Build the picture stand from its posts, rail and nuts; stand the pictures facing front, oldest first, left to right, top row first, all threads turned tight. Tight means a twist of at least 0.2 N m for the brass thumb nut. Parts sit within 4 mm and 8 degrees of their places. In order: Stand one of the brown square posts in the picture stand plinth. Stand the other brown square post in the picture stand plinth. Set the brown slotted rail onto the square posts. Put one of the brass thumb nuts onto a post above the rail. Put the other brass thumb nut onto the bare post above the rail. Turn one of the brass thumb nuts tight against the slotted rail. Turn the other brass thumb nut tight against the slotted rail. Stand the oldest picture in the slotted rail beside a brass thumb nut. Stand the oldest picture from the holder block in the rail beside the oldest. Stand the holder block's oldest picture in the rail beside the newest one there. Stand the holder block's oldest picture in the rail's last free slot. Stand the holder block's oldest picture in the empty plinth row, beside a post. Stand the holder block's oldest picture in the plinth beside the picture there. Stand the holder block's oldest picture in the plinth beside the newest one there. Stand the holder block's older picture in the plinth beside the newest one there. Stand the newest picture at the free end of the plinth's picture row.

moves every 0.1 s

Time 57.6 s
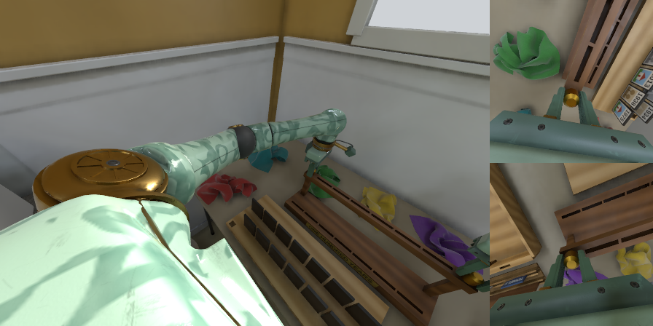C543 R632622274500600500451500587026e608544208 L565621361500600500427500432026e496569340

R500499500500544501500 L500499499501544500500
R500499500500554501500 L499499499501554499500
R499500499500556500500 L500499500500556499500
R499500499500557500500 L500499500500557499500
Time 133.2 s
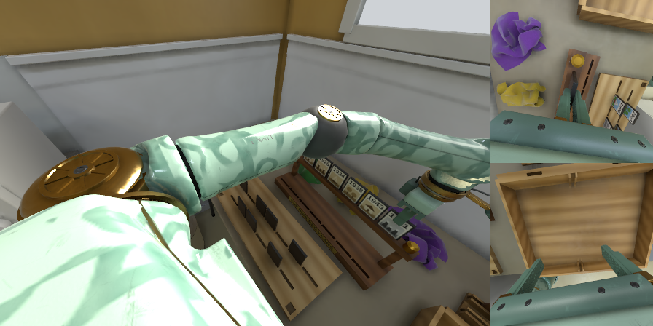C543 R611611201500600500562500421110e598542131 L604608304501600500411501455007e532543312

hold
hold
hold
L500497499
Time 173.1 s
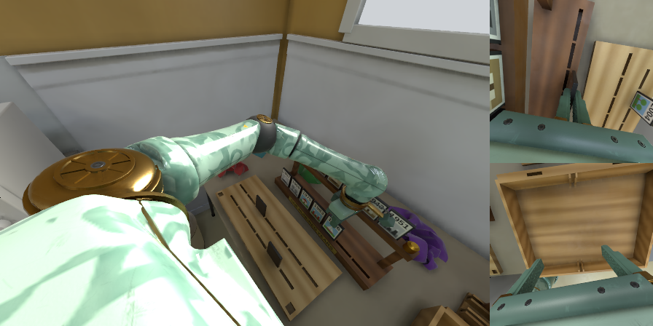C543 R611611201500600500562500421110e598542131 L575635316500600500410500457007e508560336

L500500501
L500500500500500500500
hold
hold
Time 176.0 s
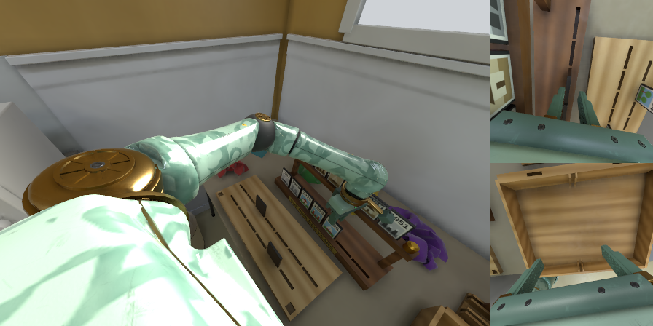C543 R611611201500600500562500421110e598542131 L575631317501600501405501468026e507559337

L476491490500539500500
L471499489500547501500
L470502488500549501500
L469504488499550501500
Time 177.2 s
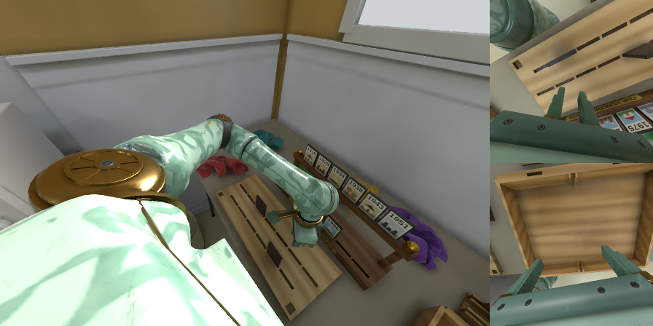C543 R611611201500600500562500421110e598542131 L538634303500600500524500597026e482565347

L470504488499550500500
L471503488500548500500
L473503489500543500500
L481502492500532500500
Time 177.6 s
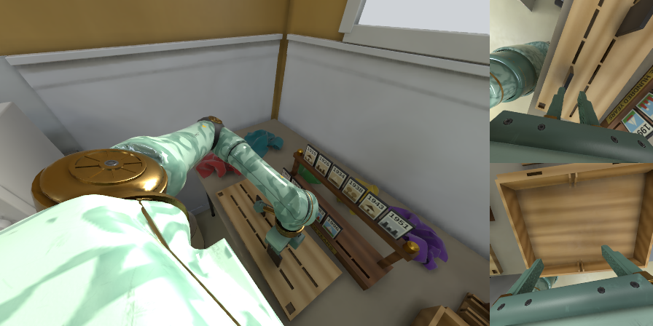C543 R611611201500600500562500421110e598542131 L526636298500600500579500562026e475567348

L488501495499520501500
L495500498500509501500
L498500499500503500500
hold
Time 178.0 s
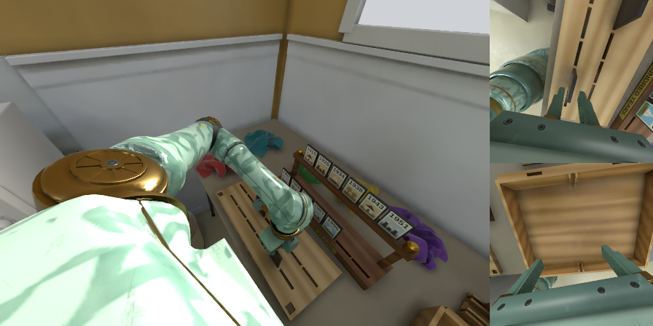C543 R611611201500600500562500421110e598542131 L524636297500600500586500551026e474568348

hold
hold
L500503500
L500508500
L500514500
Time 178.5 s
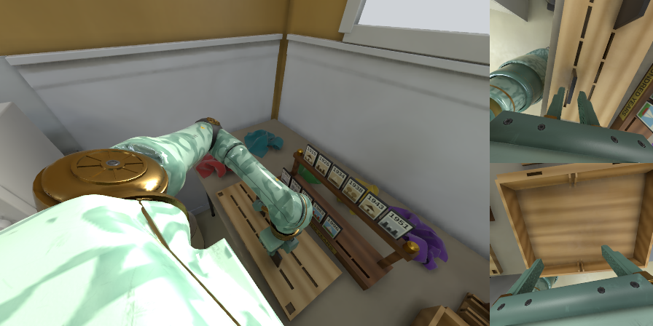C543 R611611201500600500562500421110e598542131 L524638297500600500586500551026e474569348

L500517500501501499500
L500515500
L499511500501501499474
hold
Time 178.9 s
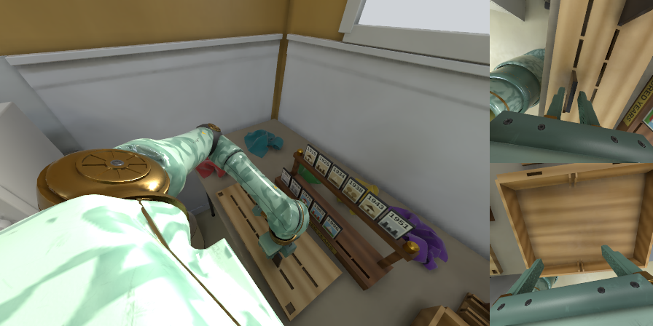C543 R611611201500600500562500421110e598542131 L524644297501600501586499550014e473572346

hold
hold
hold
L500496500
L501490500500499500500
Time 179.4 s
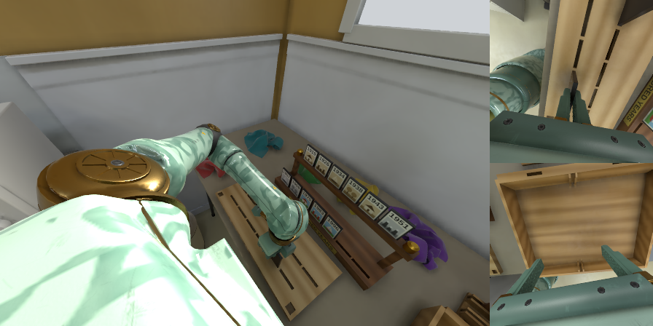C543 R611611201500600500562500421110e598542131 L524643297501600501586498550007e473572346

L505481500500493500500
L510475501500484500500
L519478501499471500500
L527484502499459500500
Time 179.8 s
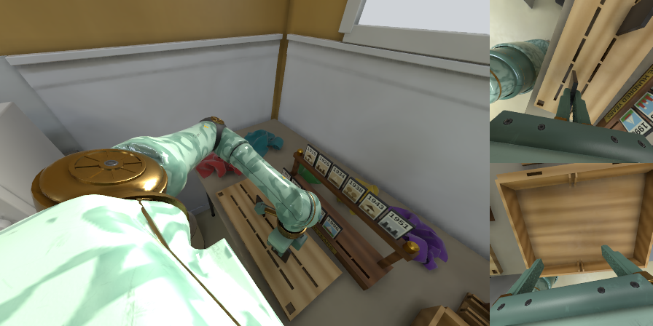C543 R611611201500600500562500421110e598542131 L529635298501600501573498569007e477567347

L532490502500452500500
L534492502500449500500
L534492502500448500500
L534492502500448500500
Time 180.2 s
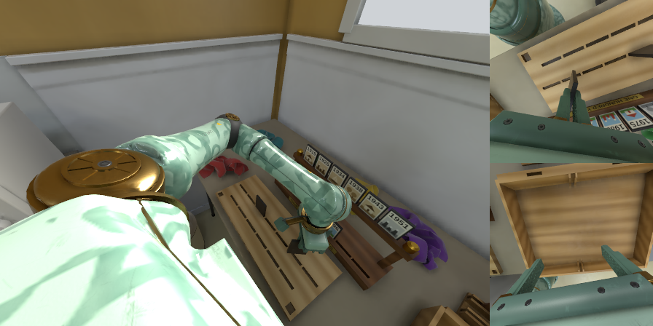C543 R611611201500600500562500421110e598542131 L544631299500600501500499600007e488564345

L534494502500448499500
L534496502500448499500
L534500503500448500500
L534503502500448500500
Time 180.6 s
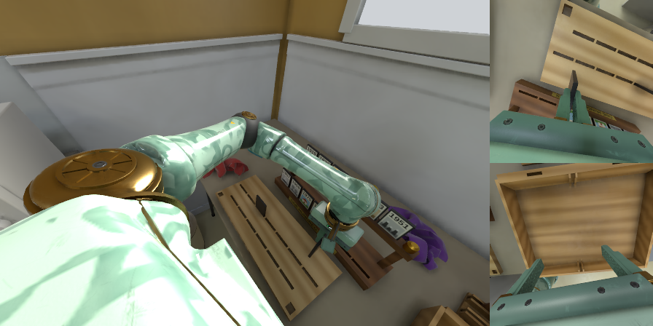C543 R611611201500600500562500421110e598542131 L559630300500600500431500573007e499561341

L534506502500447500500e523502486
L534506502500447500500
L533507502501448500500
L533506503501450500500
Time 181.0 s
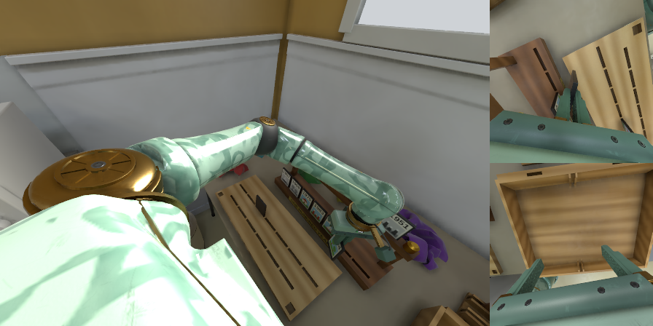C543 R611611201500600500562500421110e598542130 L573633300499600500400499505007e509561335

L530506502501454499500
L525504502501462499500
L516503501501474499500
L508502501500486500500
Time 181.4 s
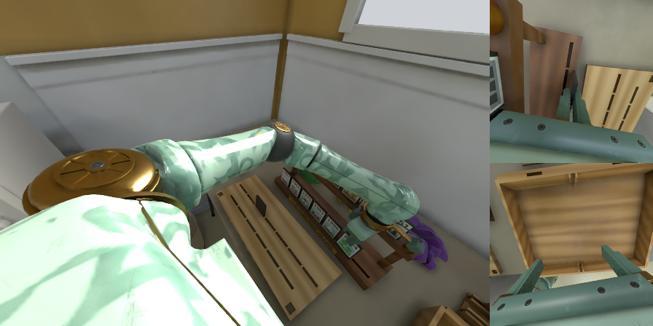C543 R611611201500600500562500421110e598542131 L582634301500600500408500460007e517561328

L503501500500494500500
hold
hold
hold
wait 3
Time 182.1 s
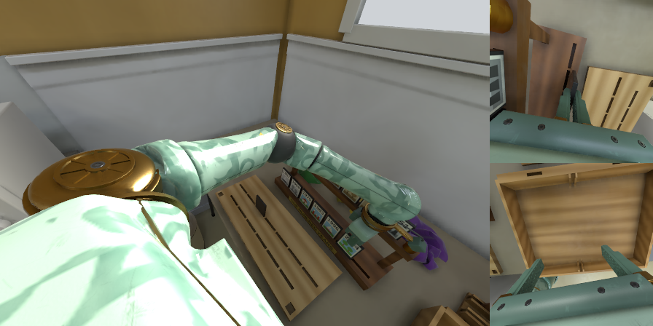C543 R611611201500600500562500421110e598542131 L583635301500600500411500455007e518561327

L503500505500500499500
L507501510
L505504508500501499500
L502507502
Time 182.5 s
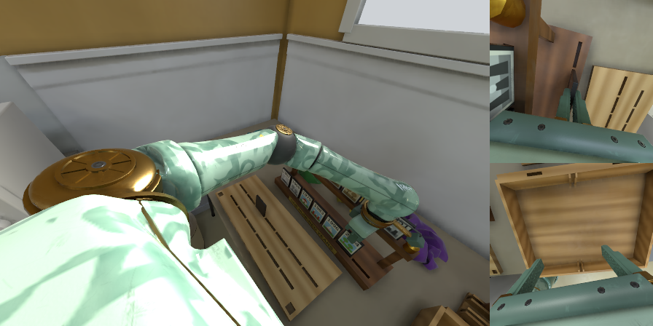C543 R611611201500600500562500421110e598542130 L584636304501600500410501456007e518562327

L500510500
L499511499
L499510499
L500508500
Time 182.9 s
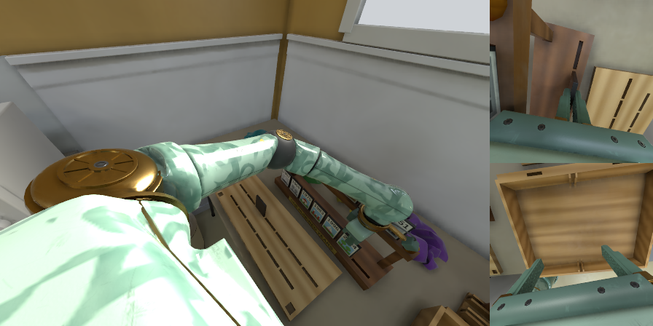C543 R611611201500600500562500421110e598542130 L585640304501600500410501456007e518564326

hold
L499502500
hold
hold
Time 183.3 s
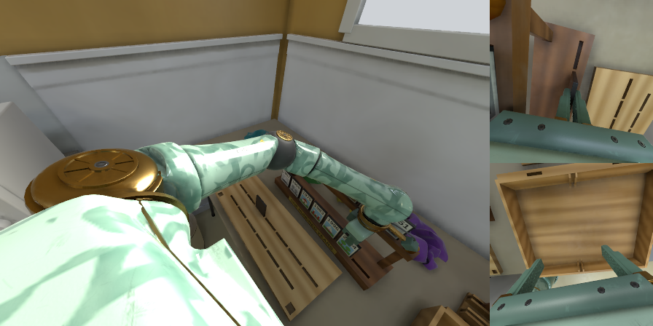C543 R611611201500600500562500421110e598542131 L585641304501600500410501456007e518565326

L499502500500500500519
hold
hold
hold
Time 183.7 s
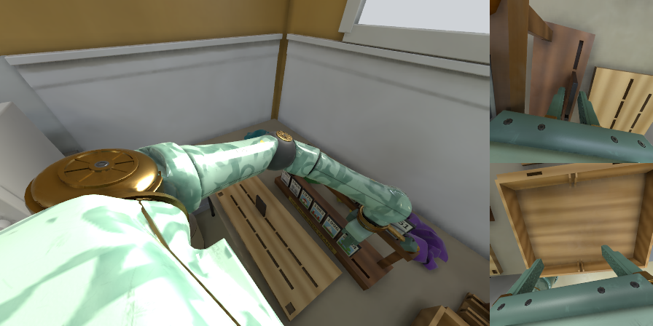C543 R611611201500600500562500421110e598542130 L584641304501600500410501456026e518565325

L500496500
L500489500
L497480501500503500500
L493472504500509500500
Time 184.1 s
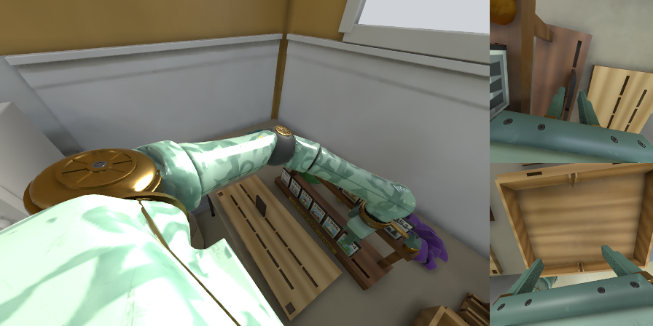C543 R611611201500600500562500421110e598542131 L584636304501600500409501459026e517562327

L485475508500520500500
L475485513500533500500
L466496517500543501500
L463501519500548501500
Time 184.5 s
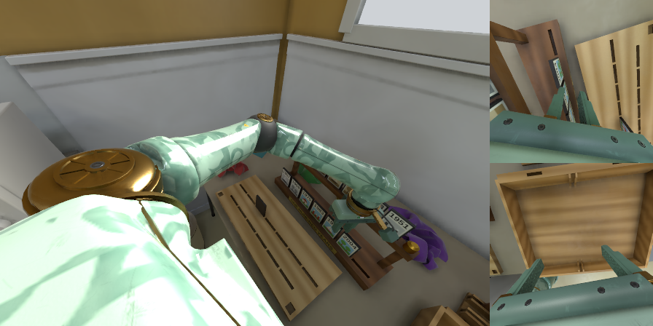C543 R611611201500600500562500421110e598542131 L573630310501600500400501508026e508559336

L462503520500550500500
L461504520500550500500
L461504520500550500500
L461504520500551501500
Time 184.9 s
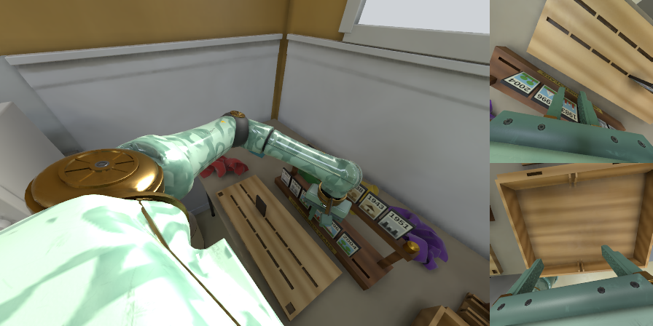C543 R611611201500600500562500421110e598542130 L557632318502600500431501572026e492562344

L461504520500551501500
L462504520500550501500
L462504520500550500500
L462504520500551500500
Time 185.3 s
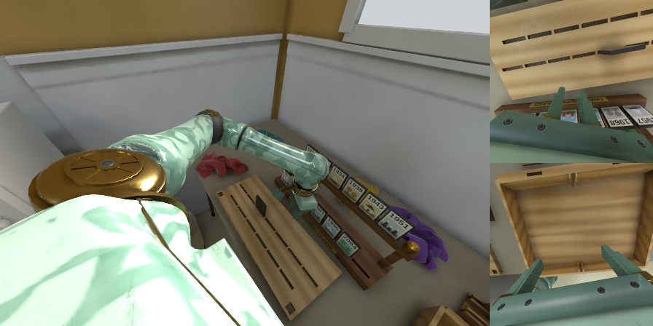C543 R611611201500600500562500421110e598542130 L541634327501600500497500600026e475563349

L462504520500551500500
L462504520500551501500
L463503519500549501500
L465503518500547500500
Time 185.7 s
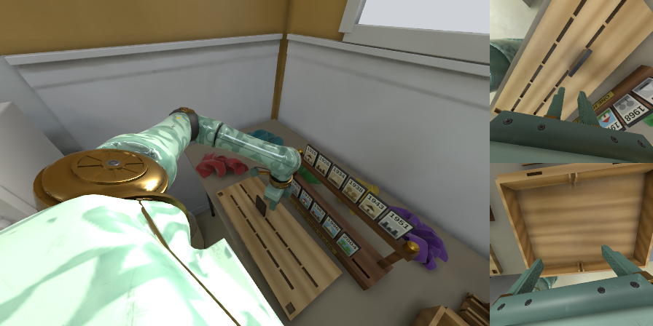C543 R611611201500600500562500421110e598542130 L526635335500600500563500577026e459562350

L471503515499539500500
L481501510499526500500
L490501505500514500500
L496500502
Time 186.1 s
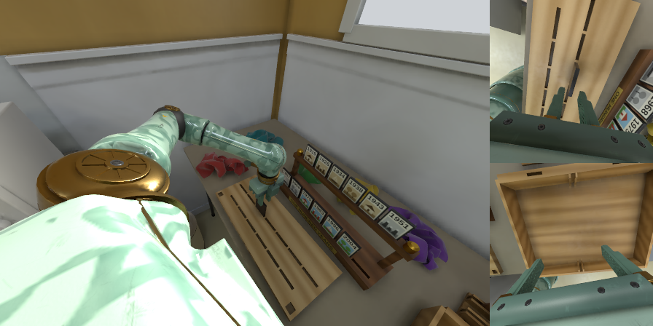C543 R611611201500600500562500421110e598542131 L518636339500600500585500552026e449561349

hold
L500499500500500500500
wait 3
L500504500
L500508500
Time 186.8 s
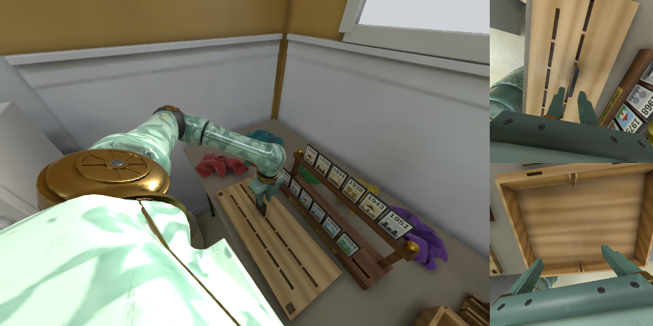C543 R611611201500600500562500421110e598542131 L519637339500600500586500552026e449561349

L500513500501501500500
L500516500
L500515500
L499511500501501500474
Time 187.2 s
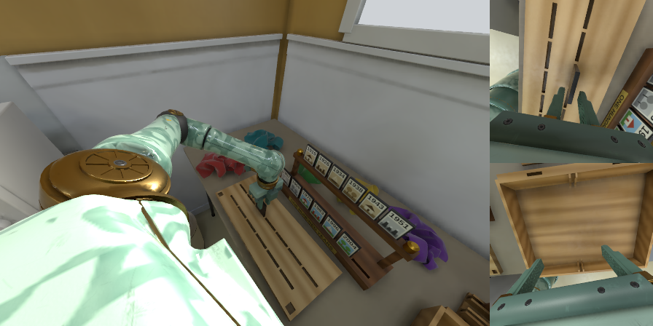C543 R611611201500600500562500421110e598542131 L519643339500600501586500551026e451563349

L500505500
L500501500500500500500
hold
hold
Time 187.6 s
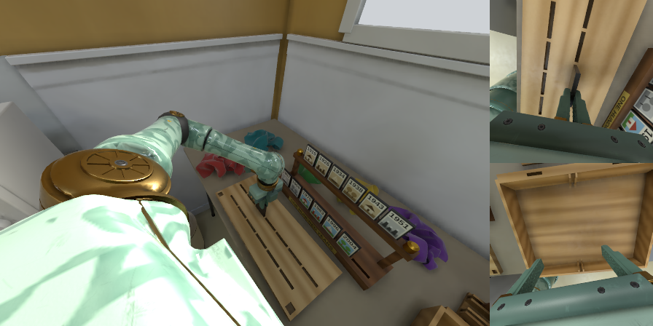C543 R611611201500600500562500421110e598542131 L519644340500600501586499551007e451564349

L500496499
L500490499
L502479499500497500500
L505472497500492500500
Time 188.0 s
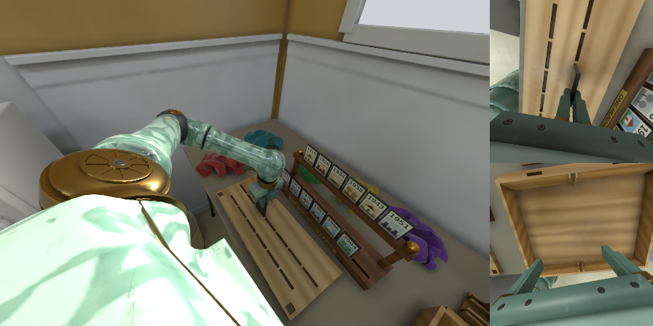C543 R611611201500600500562500421110e598542130 L519641339500600501586499551007e450562349

L511474492500480500500
L518481486500468500500
L525488482500459500500
L528493480500453500500
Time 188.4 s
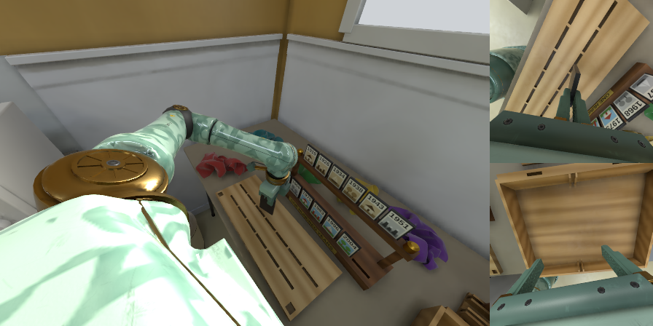C543 R611611201500600500562500421110e598542131 L525632335500600501564499577007e457561350

L529496479500450500500
L529497479500450500500e535499499
L530496478500450500500
L530496479500450500500
